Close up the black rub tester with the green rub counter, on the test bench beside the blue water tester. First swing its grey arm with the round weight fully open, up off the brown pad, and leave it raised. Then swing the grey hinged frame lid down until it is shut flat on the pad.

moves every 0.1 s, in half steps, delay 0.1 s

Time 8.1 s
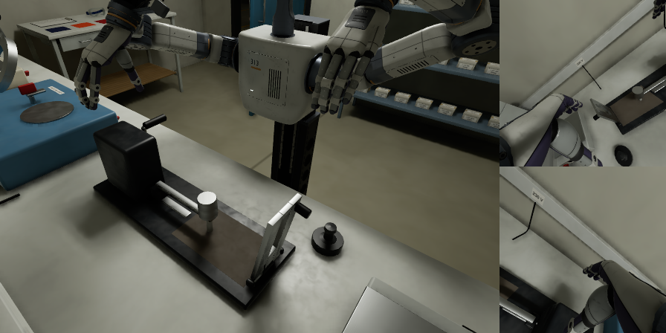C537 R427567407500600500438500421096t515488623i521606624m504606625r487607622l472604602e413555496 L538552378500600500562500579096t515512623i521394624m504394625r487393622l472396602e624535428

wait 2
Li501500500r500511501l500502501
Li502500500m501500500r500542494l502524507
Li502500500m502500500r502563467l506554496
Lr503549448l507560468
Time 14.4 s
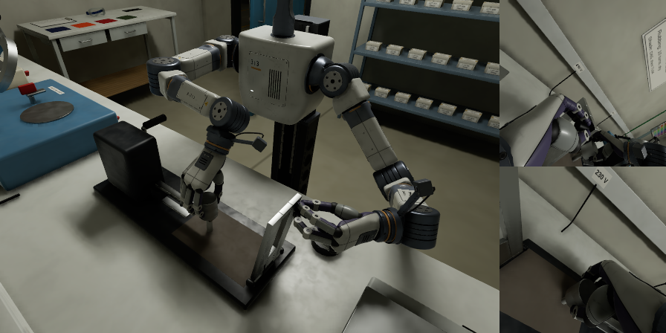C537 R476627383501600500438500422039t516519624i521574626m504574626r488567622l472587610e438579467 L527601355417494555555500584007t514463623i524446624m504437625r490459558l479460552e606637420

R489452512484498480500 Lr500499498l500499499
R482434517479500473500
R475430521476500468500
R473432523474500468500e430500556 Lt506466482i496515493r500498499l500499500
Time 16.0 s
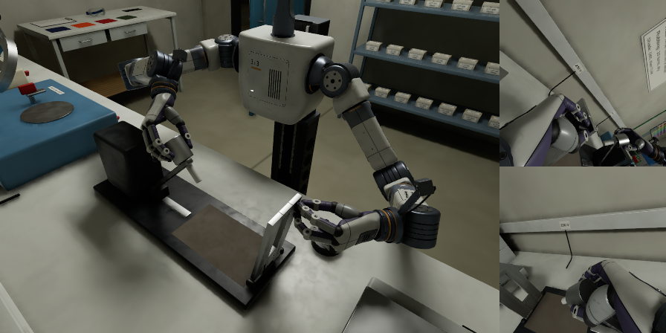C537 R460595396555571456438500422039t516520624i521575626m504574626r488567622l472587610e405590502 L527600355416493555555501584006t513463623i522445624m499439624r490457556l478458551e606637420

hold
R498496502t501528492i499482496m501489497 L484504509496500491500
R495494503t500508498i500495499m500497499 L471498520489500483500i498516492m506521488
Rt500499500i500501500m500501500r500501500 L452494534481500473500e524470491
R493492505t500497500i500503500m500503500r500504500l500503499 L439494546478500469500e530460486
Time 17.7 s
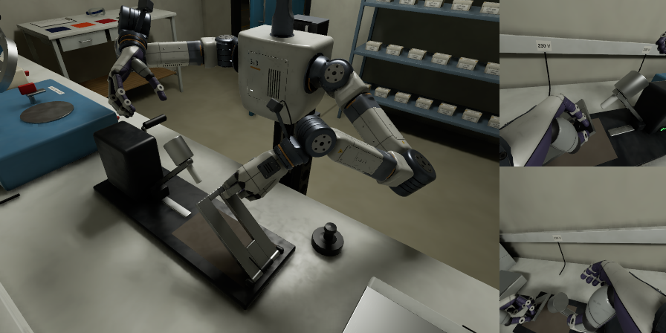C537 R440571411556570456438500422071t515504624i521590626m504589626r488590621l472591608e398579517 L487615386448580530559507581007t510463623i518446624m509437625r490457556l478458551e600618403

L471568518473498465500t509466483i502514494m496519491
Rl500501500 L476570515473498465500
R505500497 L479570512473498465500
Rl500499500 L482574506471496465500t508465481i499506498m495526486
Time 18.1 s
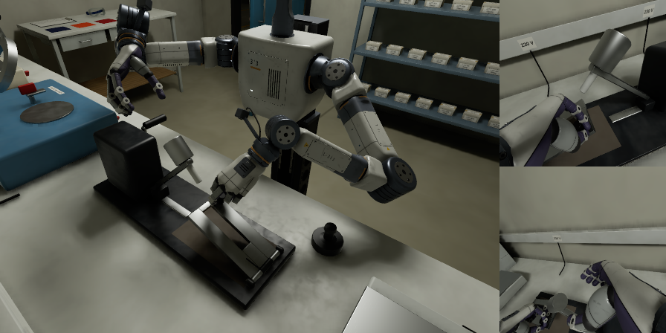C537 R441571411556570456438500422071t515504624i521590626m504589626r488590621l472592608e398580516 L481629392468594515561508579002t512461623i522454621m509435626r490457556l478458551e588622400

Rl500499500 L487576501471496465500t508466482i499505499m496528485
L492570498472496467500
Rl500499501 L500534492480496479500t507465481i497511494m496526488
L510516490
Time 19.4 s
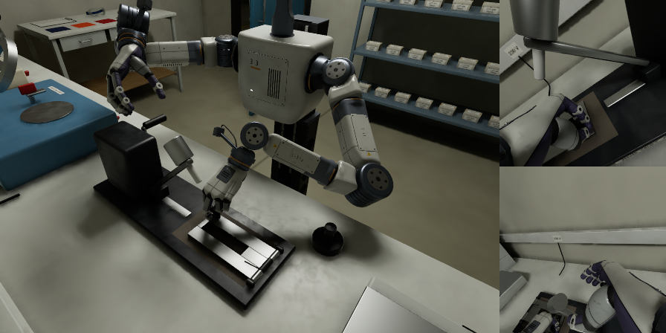C537 R441572410556570456438500422071t515504624i521590626m504589626r488590621l473590609e398580516 L478641393488599497562510578000t517459623i525453623m507437626r490457556l478458551e577625400

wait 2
L511512488t501482492i497506497m499513495
L511508488t499500500i500501500m500501500
L513500488502498498500t500502500i500498500m500498500
L515492489t499504500i501496500m499496500
L516472491503500503500t497510500i502487501m499492499r500501502l500501501
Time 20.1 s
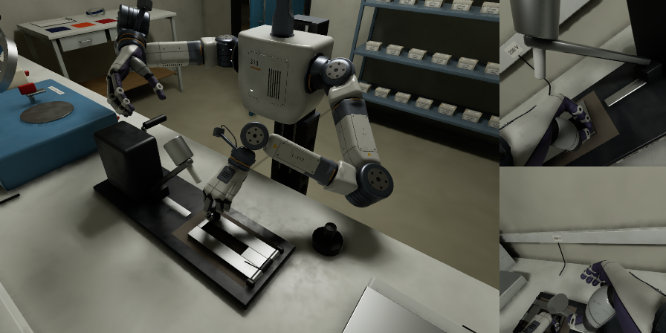C537 R441572409556570456438500422071t515504624i521590626m504589626r488590621l473590609e398580516 L479641392488599498562509578006t519463624i525451623m508434627r490457556l478458551e578625399

L517452496505500507500t496524500i501472502m499480499r500504503l501503503
L534432495506500510500t498526500i497465499m500481499r500501505l500501504
L552420497508500512500t499517500i495472497m500491499r500501503l500501503
L568420496510502512500i497490500r500499505l500499504e571456495
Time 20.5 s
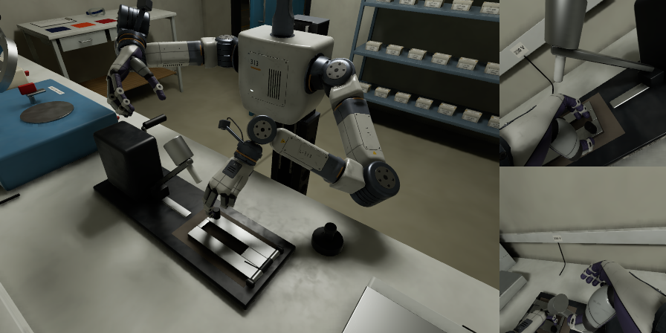C537 R441572409556570456438500422071t515504624i521590626m504589626r488590621l473590609e398580516 L483634392485599501561509578049t515484624i527423625m507416626r490460559l478460554e581622398

R502500500 L576430498510502510500t500502501i499502502l501501504e584454502
L576444498508502508500i500506502l501501504e586458510
L566458500507502508500r500500502e581462516
L551472499505502505500
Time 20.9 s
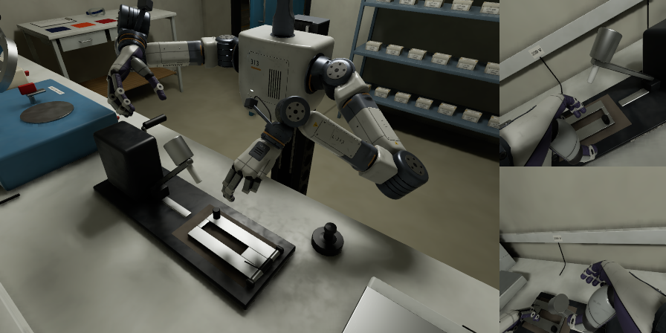C537 R442572409556570456438500422071t515504624i521590626m504589626r488590621l473590609e398579516 L497619392477597507561509578061t515491624i524414625m507415625r490459564l479461559e596613399

L539482498503500503500r500501501
L520492500r500501501
L508498500502500500500
hold
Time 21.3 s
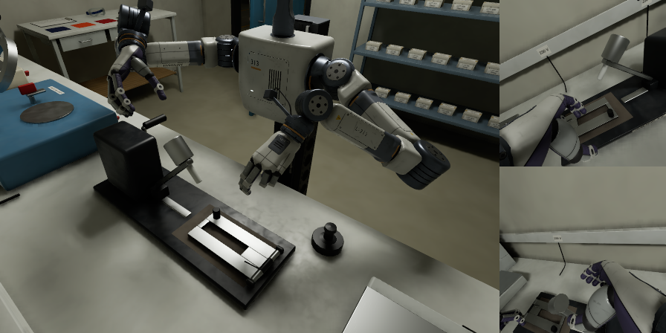C537 R442572409556570456438500422071t515504624i521590626m504589626r488590621l473590609e398580516 L505615392475596509562509578060t515491625i524416625m507415625r490460566l479461560e607608401

hold
hold
hold
hold
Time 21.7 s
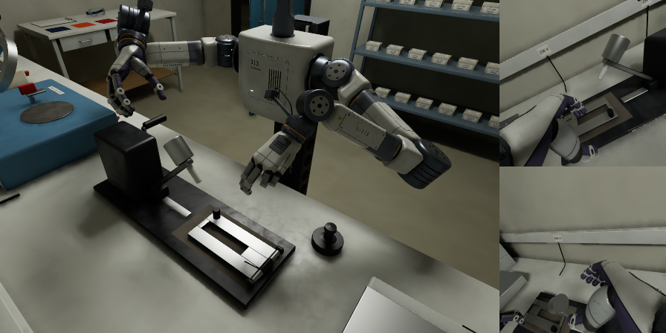C537 R441572409556570456438500422071t515504624i521590626m504589626r488590621l473590609e398580516 L505615392475596509562509578061t515491625i524416625m507415625r490460566l479461560e607608402

hold
hold
hold
hold
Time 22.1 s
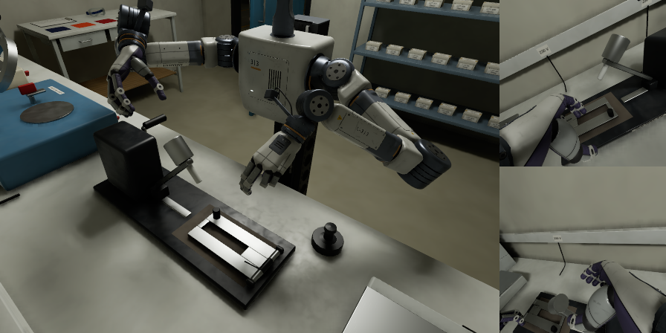C537 R441572409556570456438500422071t515504624i521590626m504589626r488590621l473590609e398580516 L505615392475596509562508578061t515491625i524416625m507415625r490460566l479461560e607608402

hold
hold
hold
hold
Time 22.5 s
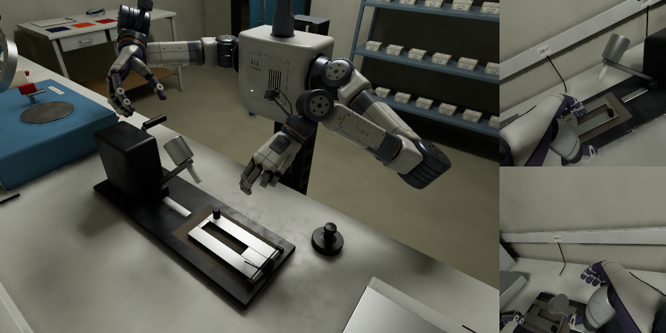C537 R441572409556570456438500422071t515504624i521590626m504589626r488590621l473590609e398580516 L505615392475596509562508578061t515491625i524416625m507415625r490460566l479461560e607608402

done
